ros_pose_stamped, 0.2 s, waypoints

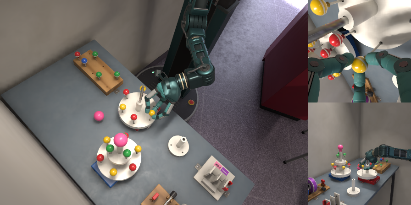R 510 171 135, 61 -6 -79, -45 79 -41, 22, tips 0 -19 152, 17 10 152, -17 10 152. Camera 872 328 913, -45 -20 -87, -64 75 15
pose: {position: {x: 0.5103, y: 0.1708, z: 0.1350}, orientation: {x: -0.293, y: 0.900, z: -0.129, w: 0.295}}
gripper: {position: 0.0216}
thumb: {thumb_x: 0.0000, thumb_y: -0.0185, thumb_z: 0.1522}
index: {index_x: 0.0166, index_y: 0.0096, index_z: 0.1522}
middle: {middle_x: -0.0169, middle_y: 0.0098, middle_z: 0.1522}

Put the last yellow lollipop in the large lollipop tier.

pose: {position: {x: 0.5107, y: 0.1708, z: 0.1230}, orientation: {x: -0.293, y: 0.900, z: -0.130, w: 0.295}}
gripper: {position: 0.0072}
thumb: {thumb_x: 0.0000, thumb_y: -0.0133, thumb_z: 0.1501}
index: {index_x: 0.0094, index_y: 0.0045, index_z: 0.1484}
middle: {middle_x: -0.0098, middle_y: 0.0057, middle_z: 0.1491}
